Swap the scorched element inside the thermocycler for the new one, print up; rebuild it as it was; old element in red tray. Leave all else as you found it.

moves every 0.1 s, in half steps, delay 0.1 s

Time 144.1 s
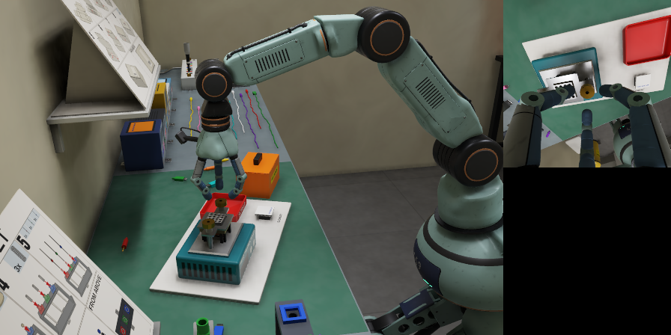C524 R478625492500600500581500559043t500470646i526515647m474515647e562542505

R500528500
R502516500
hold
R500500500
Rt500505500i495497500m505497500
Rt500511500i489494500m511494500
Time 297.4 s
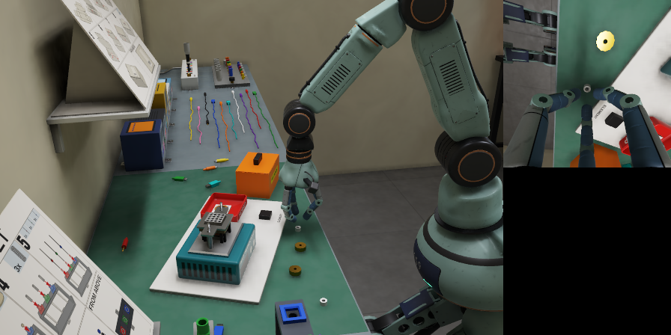C524 R524653514500600499402500521022t500481647i517510647m483509646e585529512

R500544502
R500532500
R500518500
hold
Rt500505500i496498500m504498500
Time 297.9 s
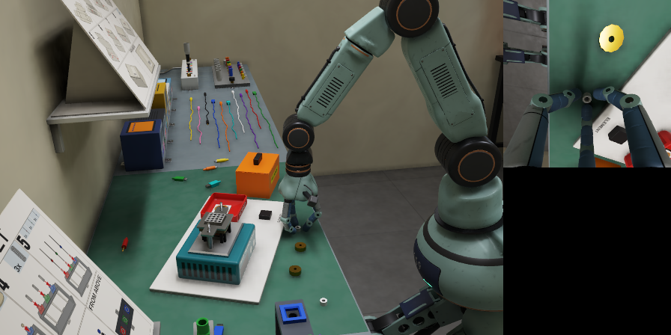C524 R523662514500600499402500521022t500481646i517510647m483509646e578532512

hold
hold
Rt500505500i496497500m504498500
Rt500501500i499500500m501500500
Rt500503499i495497498m505498498
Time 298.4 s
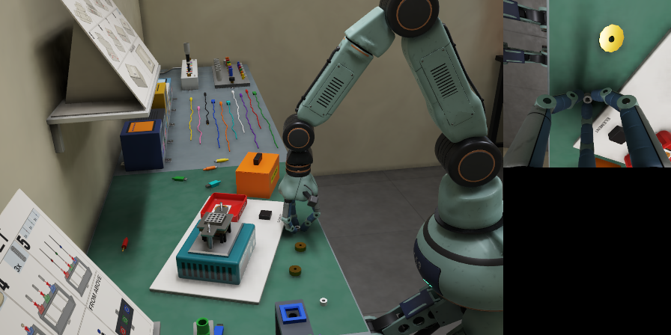C524 R523662514500600499402500521013t500486646i513507646m487507646e578532512

Rt500506497i491495495m508495495
Rt500508496i489494494m510494494
R500500500
R500492500i491495495
R500482500m509496496
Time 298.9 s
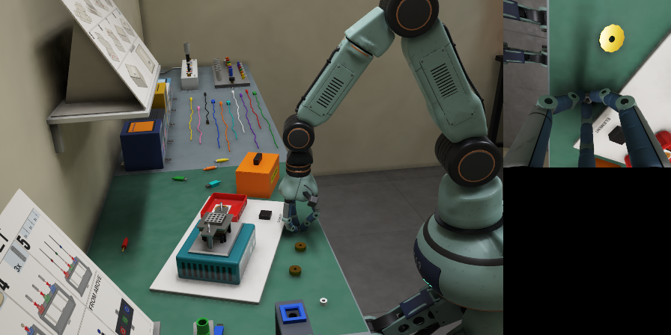C524 R524662515500600499402500521009t500488646i511506646m489506645e578532512

R500476500t500506497
R500478500
R500488500
hold
hold
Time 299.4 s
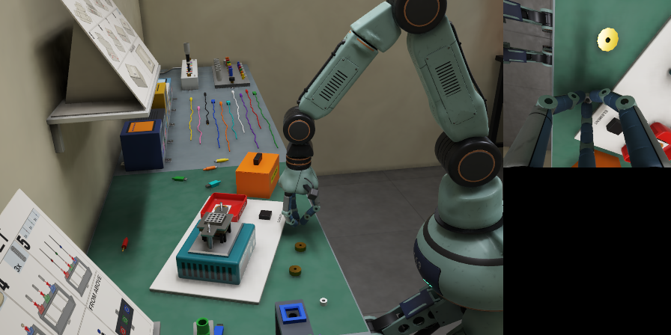C524 R524657514500600499402500521009t500488646i511507646m489506646e582530512

R493480496
R482460490
R461450481
R441446471
R432446467
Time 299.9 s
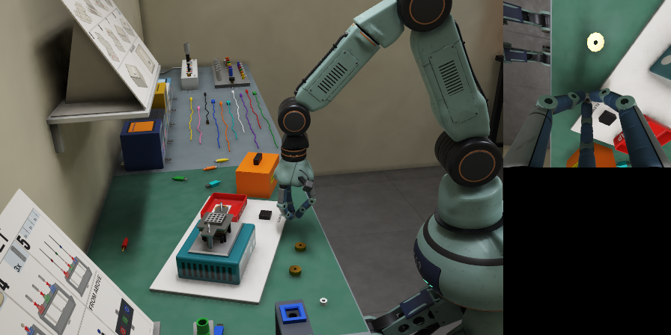C524 R519650512500600499402500521009t500488646i511506646m489506646e584529512

R428444464
R428442464
R430442464500500500500
R428442466
R428446466
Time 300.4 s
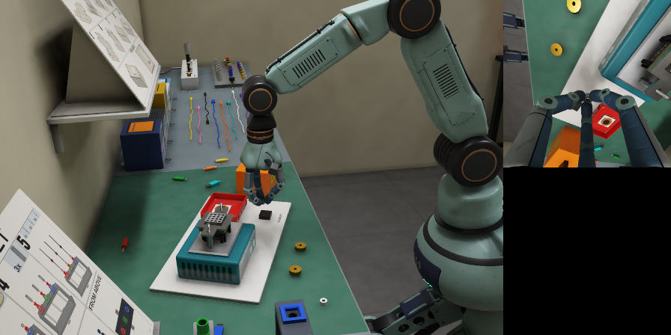C524 R499634502500600500402500521009t500488646i511506646m489506646e577532510

R426460463i491494495
R430480464
R444496474
R465506484
R482506490
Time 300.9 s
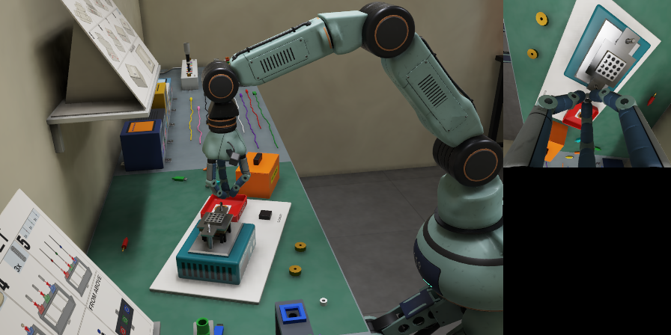C524 R481625493501600500402501521009t500488646i511506646m489506646e564541506

R491502494
R496502499
hold
hold
hold
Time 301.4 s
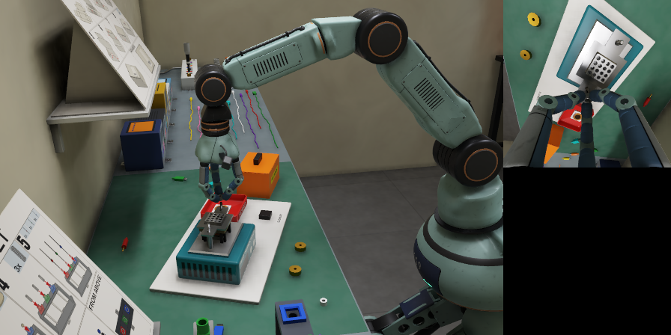C524 R478626492500600500402500521009t500488646i511506646m489506646e561543505

hold
R500504500
R500506500
R500508500
R500508500
R500508500
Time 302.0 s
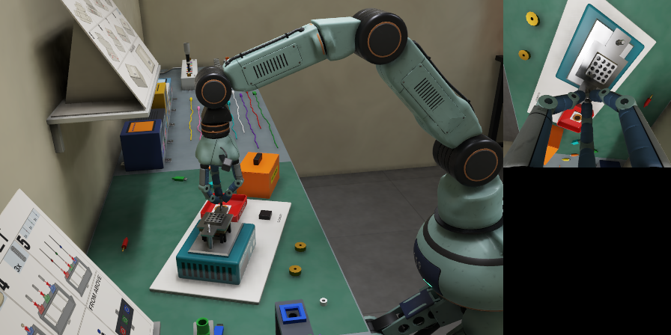C524 R478627492500600500402500521009t500488646i511506646m489506646e561543505

R500508500
hold
hold
hold
hold
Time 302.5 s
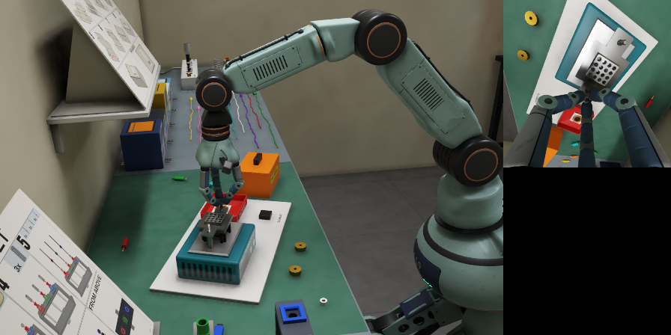C524 R478629492500600500402500521009t500488646i511506646m489506646e561544505

R500510500
R498520500
R498520500
R500514500t500505498i493496496m506498497
R500508500t500502499i498499499m502499499
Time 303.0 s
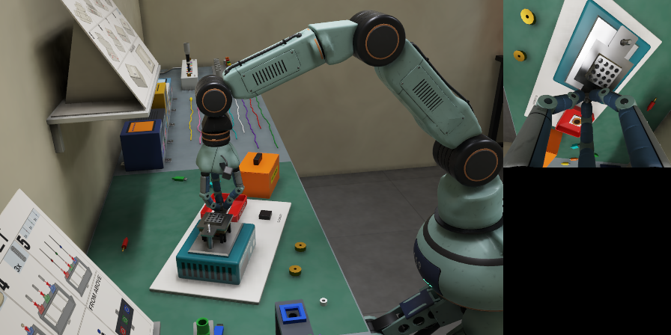C524 R478632492500600500402500521009t500488646i511506646m489505645e560544505

R498504500t500499500i501501500m499501500
Rt500497500i503502500m497502500
R500504500t500496500i504502500m497502500
Ri503502500
hold
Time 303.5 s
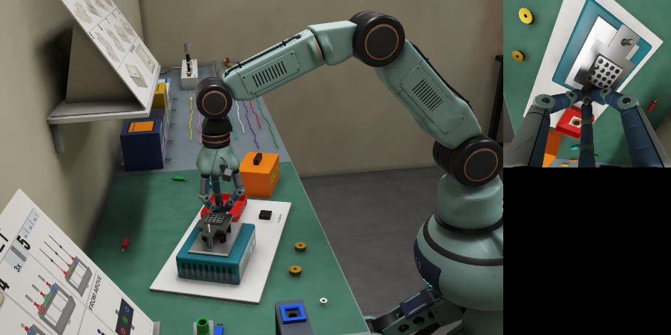C524 R478633492500600500402500521014t500484646i513507645m487507645e560544505

Ri503502501m497502501
hold
Ri503502501
Rm497501501
Rm497501501
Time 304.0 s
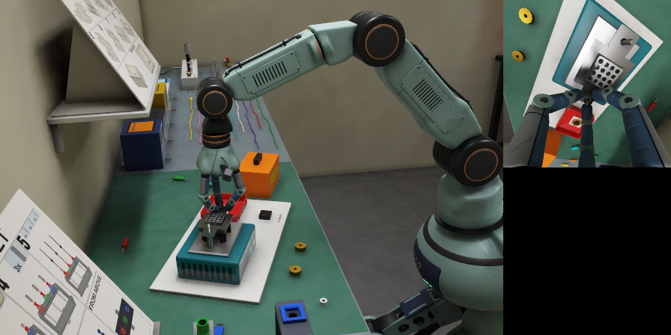C524 R478633492500600500402500521017t500483646i515508645m486508645e560544505

hold
Ri502501502
hold
Rm498501501
R500496500
